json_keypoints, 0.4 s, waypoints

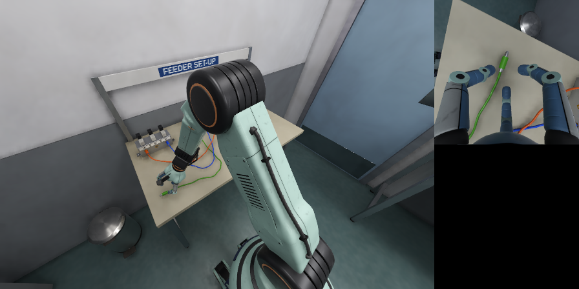R 454 150 51, 19 44 -88, 97 -20 11, 46, tips 0 -31 147, 27 16 147, -27 15 147. Base. Camera 39 163 681, 57 -41 -71, -58 -81 0
{"arm": {"points": [430.5, 97.0, 156.5, 421.4, 156.5, 47.5, 486.0, 143.2, 55.1], "thumb": [0.0, -31.3, 146.7], "index": [27.2, 15.6, 147.1], "middle": [-26.8, 15.2, 146.8]}, "base": [0.0, 0.0, 0.000]}

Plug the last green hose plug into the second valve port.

{"arm": {"points": [429.4, 97.7, 154.5, 423.2, 156.8, 46.0, 482.0, 144.8, 52.8], "thumb": [0.0, -26.3, 146.7], "index": [22.2, 12.6, 147.0], "middle": [-21.8, 12.2, 146.8]}, "base": [0.1, 0.0, 0.000]}
